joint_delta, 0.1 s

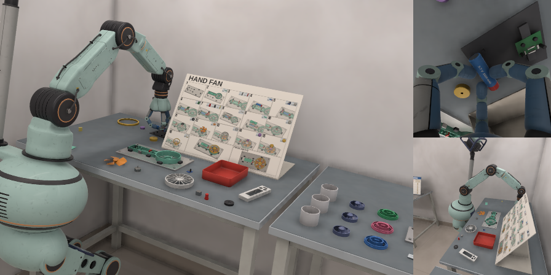R joints 2 36 80 0 53 66, 560 -17 32, 0 0 -100, 38 -92 0, 22, tips 0 -18 132, 17 10 133, -16 8 132. Torso joints 168. Base. Camera -1092 -1137 646, 84 44 -30, 49 -87 9

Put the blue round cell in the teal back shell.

R502492511500497496485t500502499i497498498m501500499 B500500500
